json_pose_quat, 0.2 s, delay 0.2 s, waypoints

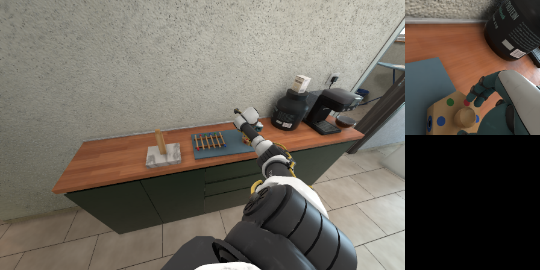R 331 -784 78, 0 0 -100, -4 -100 0, 44, tips 15 18 124, 23 76 125, 6 76 125, -10 40 66, -21 39 60. Base. Head -44 40. Camera 51 -66 659, 55 -53 -65, -69 -72 0
{"arm": {"position": [0.331, -0.784, 0.078], "rotation": [0.001, 1.000, -0.021, -0.002], "gripper": 0.044, "thumb": [0.015, 0.018, 0.124], "index": [0.023, 0.076, 0.125], "middle": [0.006, 0.076, 0.125], "ring": [-0.010, 0.040, 0.066], "little": [-0.021, 0.039, 0.060]}, "base": [0.000, 0.000, 0.000], "head": [-0.768, 0.700]}

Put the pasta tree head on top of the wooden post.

{"arm": {"position": [0.331, -0.784, 0.064], "rotation": [0.002, 1.000, -0.022, -0.002], "gripper": 0.033, "thumb": [0.015, 0.024, 0.124], "index": [0.023, 0.072, 0.125], "middle": [0.006, 0.071, 0.125], "ring": [-0.010, 0.040, 0.065], "little": [-0.021, 0.040, 0.059]}, "base": [0.000, 0.000, 0.001]}
